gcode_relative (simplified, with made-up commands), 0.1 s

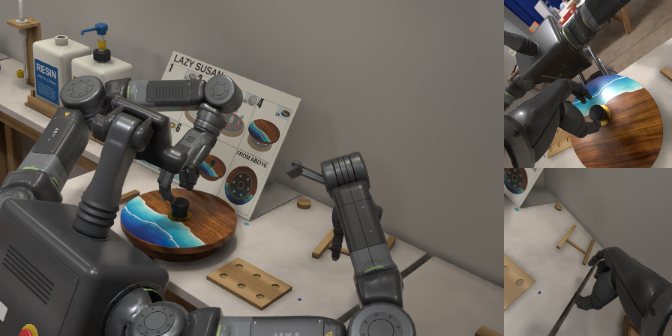R 571 -208 127, 0 1 -100, 95 31 0, 47, tips 15 4 123, 15 89 124, 6 43 74, -10 40 66, -22 39 60. L 462 152 116, 0 0 -100, 99 11 0, 49, tips 19 -16 124, 24 -81 126, 5 -79 125, -10 -42 59, -22 -40 53. Camera -443 -940 890, 64 63 -45, 72 -69 7

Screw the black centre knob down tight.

T1 G91 G1 X0.8 Y0.1 Z-0.2 A0.0 B0.0 C0.0 S47.3
T2 G91 G1 X-0.2 Y5.0 Z7.9 A0.1 B0.2 C4.0 S69.9
T2 M100 (index) 0.0 1.6 0.1
T2 M100 (ring) 0.1 -1.3 -0.8
T2 M100 (little) 0.1 0.9 0.3
